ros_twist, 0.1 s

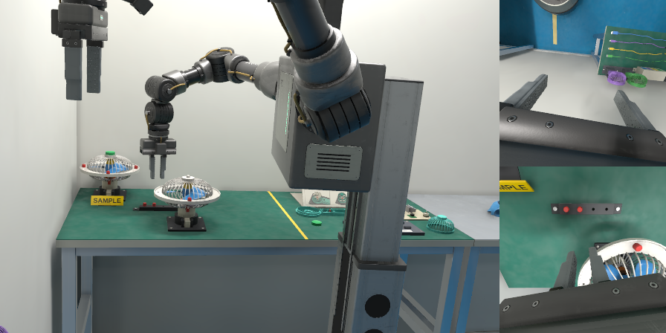R 470 -477 941, -1 1 -100, -94 -35 0, 22. L 497 392 1292, 0 0 -100, 0 100 0, 110. Base. Camera 300 1204 1368, -8 -97 -22, -100 6 7

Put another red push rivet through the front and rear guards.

right_twist: {linear: {x: 0.028, y: -0.131, z: -0.188}, angular: {x: 0.00, y: 0.00, z: 0.05}}
right_gripper: {position: 0.022}
left_twist: {linear: {x: 0.000, y: 0.000, z: 0.000}, angular: {x: 0.00, y: 0.00, z: 0.00}}
left_gripper: {position: 0.110}
cmd_vel: {linear: {x: 0.000, y: 0.000}, angular: {z: 0.00}}
